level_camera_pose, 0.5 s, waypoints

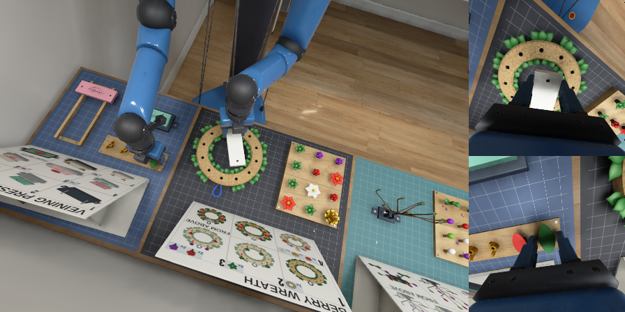R -205 728 243, 1 100 0, 95 -1 -30, 41. L 57 660 321, 0 100 0, 99 0 12, 50. Base. Camera 758, 8 94 33, 100 -9 0
R449682311501600500595499470041 L514665330500600500599500512050 B500500500

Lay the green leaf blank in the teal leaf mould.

R449682311501600500595499470036 L514665330500600500599500512040
